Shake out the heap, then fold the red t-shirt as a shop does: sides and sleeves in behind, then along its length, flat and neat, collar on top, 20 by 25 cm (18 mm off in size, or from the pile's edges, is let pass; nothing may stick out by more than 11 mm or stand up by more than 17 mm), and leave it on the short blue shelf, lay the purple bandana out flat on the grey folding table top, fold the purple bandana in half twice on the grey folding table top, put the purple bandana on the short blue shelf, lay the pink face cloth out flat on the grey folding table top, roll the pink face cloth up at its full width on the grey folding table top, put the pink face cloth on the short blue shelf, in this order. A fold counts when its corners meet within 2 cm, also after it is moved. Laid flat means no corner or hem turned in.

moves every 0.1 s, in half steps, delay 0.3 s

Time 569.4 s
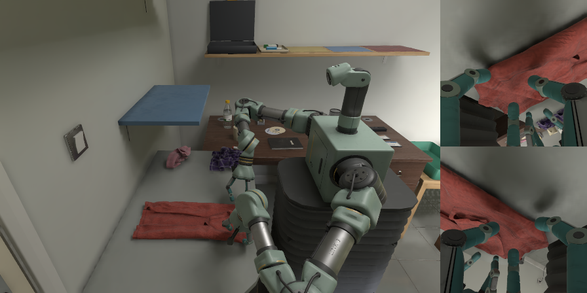C528 R521680463483588457598513487054t500469647i538521647m473515647e534614557 L517680423489589545401488500057t500532646i542478647m473484646e543645332

R441484516487538511500e510514515 L440482488505468498500
R433484518485538510500e509518512 L433484489505468498500
R429488518487538511500 L429486489507468499500
R425490516486538513500 L426488489507468499500
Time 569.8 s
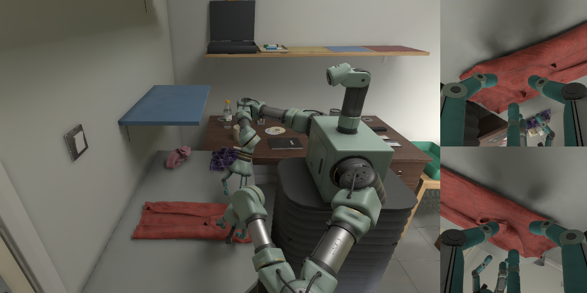C528 R513675465469584455593517467048t500468647i528517647m473516647e537614560 L509675421483588545402490483049t500532646i529484647m473484646e542643331

R423490512486538513500 L423490490505468498500
R424492511484538512500 L424492493506468497500
R425494507485538510500e491524488 L428492495506468497500
R428496506486538508500 L429494496507466499500
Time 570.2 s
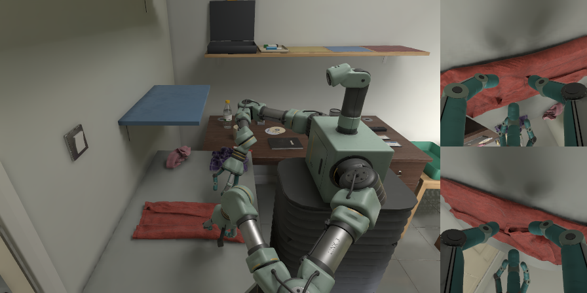C528 R501673468454578457582519446048t500468647i528516647m473516647e538617562 L497673420476586545407492465048t500532646i528484647m473484646e541644333

R430496503486536504500 L432496499509464500500
R431498501485534499500 L431498501510462499500
R429500500484534496500 L429500505513460498500
R429502500482534495500 L428500506513460498500
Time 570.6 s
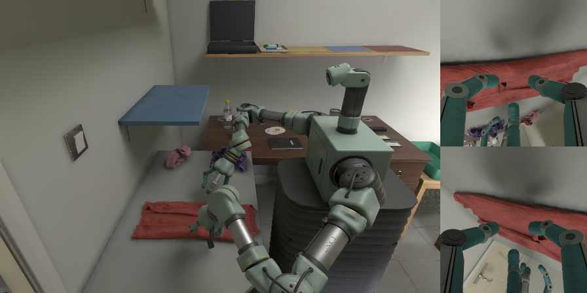C528 R487672470441572463567518428048t500468647i528516647m473516647e537621560 L484672419469585543415496448048t500532646i528484647m473484646e538644336

R428502499482534495500e480518466 L429500509513460498500
R428502499482532495500 L429500509513460498500
R428502499483532493500 L431500510513462498500
R428502497483532493500 L428502511514462499500
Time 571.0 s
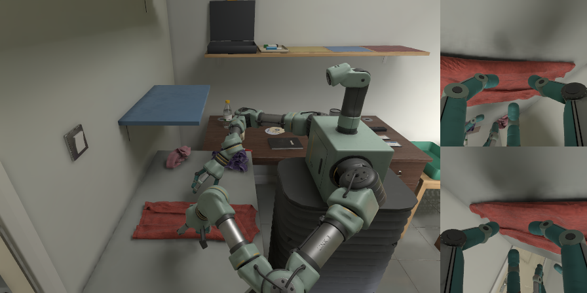C528 R475673470436570468552509415048t500468647i528516647m473516647e534626556 L471673419461582541429501430048t500532646i528484647m473484646e535647341

R428502499483534493500 L428502511513460498500
R426504498483532493500 L425502512513460498500
R416504500483530489500 L418504512512462495500e462490557
R405506498483528481500 L407506515514464492500e457480566
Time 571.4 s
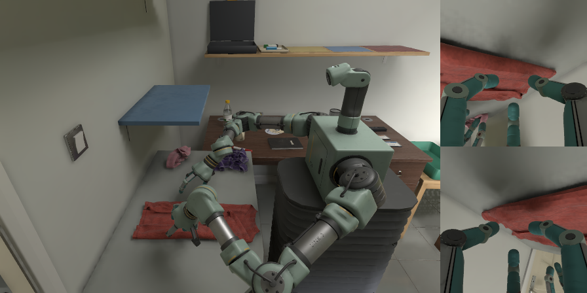C528 R462674470433570474535498406048t500468647i528516647m473516647e531628550 L459673421454580538446508416048t500532646i528484647m473484646e531649348

R396508498483526477500 L397510517516464488500e451466573
R394508497481524476500 L396512519515466485500e450466587
R408508498484522480500 L412514516513470489500e457472583
R428506499486518483500 L433510514509476491500e465474572
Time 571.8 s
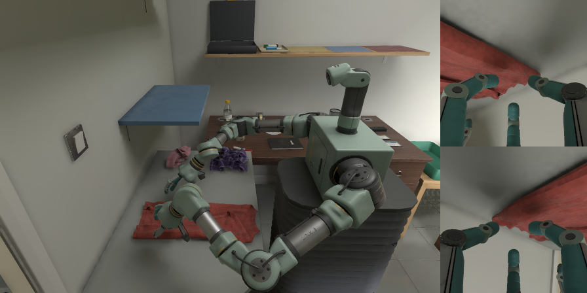C528 R447675470435573478517486402048t500468647i528516647m473516647e527631542 L444675423449580533467517407048t500532646i528484647m473484646e525648357

R459502500 L461504508
L482498504503492499500
hold
R502496501500500500500
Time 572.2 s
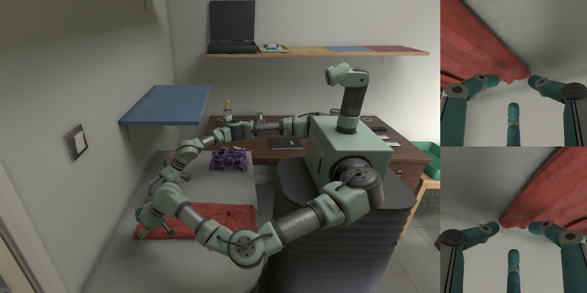C528 R432677469442579479503476403048t500468647i528516647m473516647e522631528 L429678426450581530484526405048t500532646i528484647m473484646e518643370

hold
hold
hold
R497500501499500497500t500497500i502501500m497502500 L499500502499500497500t500503500i502499499m497498500
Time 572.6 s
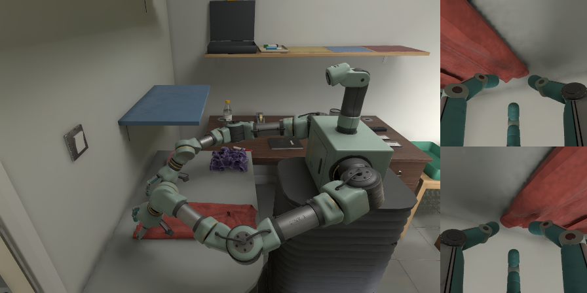C528 R430677470442579479502475403048t500468647i528516647m473516647e521630525 L427678426449581530486526405048t500532646i528484647m473484646e517642372

R489506499500500496500 L494506503
R481514497500500488500m498501500 L486514504499502493500
R478522495499498486500 L483522507498502492500i501499500
R479528493499498486500 L483526507499502490500
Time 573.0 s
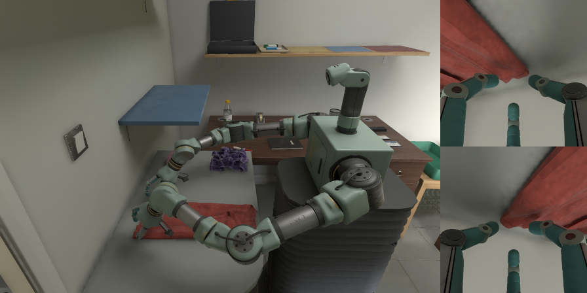C528 R430677470443579479502475403049t500468647i528516647m472516647e521630525 L427678426449581530486526405049t500532646i528484647m472484646e517642372

R482532495500498488500 L487530507498502492500
R491530495 L493528505
R497524496500500496500 L497522505
R503514499 L501512503
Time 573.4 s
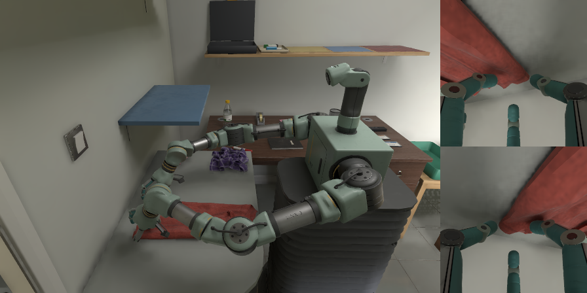C528 R426682469450583478501474403053t500465647i530517647m470517647e519630516 L424682427454584529487526404053t500535646i530483646m470482647e515640378

hold
hold
hold
hold
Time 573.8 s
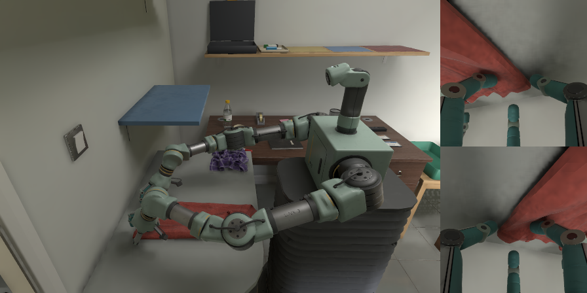C528 R424686468452585477500474403053t500465647i530517647m470517647e519631508 L423686427456585529487526404053t500535646i530483646m470482647e514641383

hold
R508496502
R510496503i501500500
L504496500i500500501
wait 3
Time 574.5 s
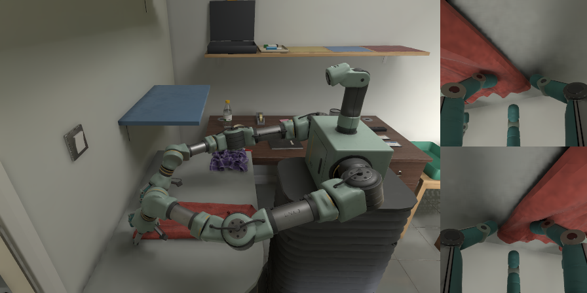C528 R424686468452585478500474403053t500465647i530517647m470517647e519631508 L423686427456585529487526404053t500535646i530483646m470482647e514641383

hold
R506498501 L504498500
R506500501 L504500500
R506502501
R506502501 L504500502
R504502500 L504500502
Ri502499501 Li501500499
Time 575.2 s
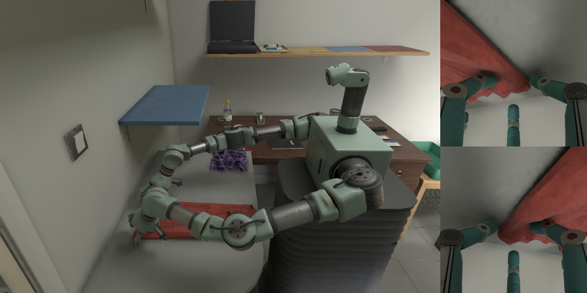C528 R425686468452585477500474403053t500465647i530517646m470517647e519631509 L423686427456585529487526404053t500535646i530483647m470482647e514641382

Ri503499501
L503500499
Ri504499501 L503500499
Li502500501
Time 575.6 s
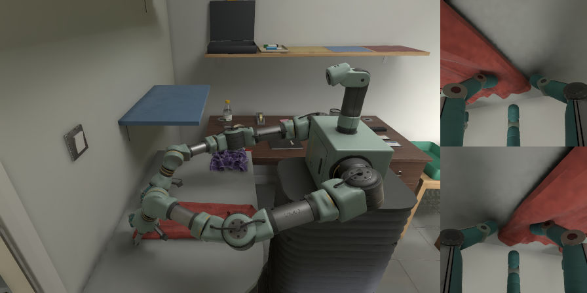C528 R425687468452585477500474403052t500465647i528518646m470517647e519632508 L423687427456585529487526404053t500535646i529483647m470482647e515641383

hold
Ri504499501 Li502500501
Ri505499501
Li503500501
Rt500505500i498497501m505497500 L504500502t500495500i497503501m504503500
R506502501i497497500
R507502499t500505500i496497500 L505502503t500495500i496503500m504503500
R507504499t500505500i496497500m505497500 Lt500495500i496503500m504502500
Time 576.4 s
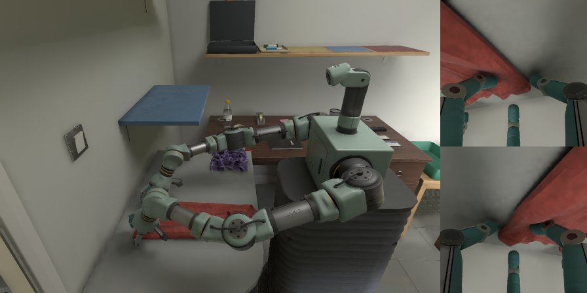C528 R425687468452585477500474403052t500465647i529517646m470517647e519632508 L423687427456585529487526404053t500535646i529482646m470482647e515641383

Rt500505500i497497500 L505502503t500495500i496503500m504502500
R506502501t500505500i497497500m505497500 L504502502t500495500i497503500m504502500
R506502501t500505500i497497501m505497500 L505502503t500495500i497504500m504502500
Rt500505500i498497501m505497500 L505502503t500496500i497504500m504502500
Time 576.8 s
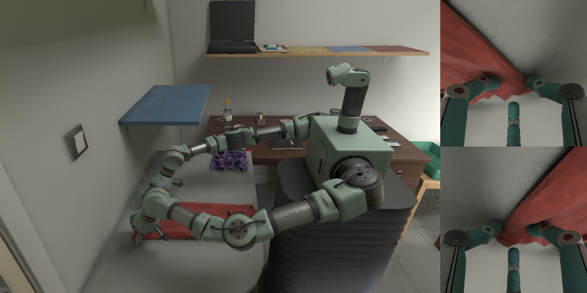C528 R425687468452585477500474403039t500473647i524515646m476514647e519632508 L423687428456585529487526404041t500527646i524485646m475486647e515641383

R504502500t500505500i498496501m505497500 L505502503t500495500i497503500m504502500
R504504500t500505500i497496500m505497500 L504504500t500495500i497503500m504502500
R504504500t500505500i497496500m505497500 L504504500t500495500i497503500m504502500
R506504501t500505500i497496500m505497500 Lt500495500m504503500
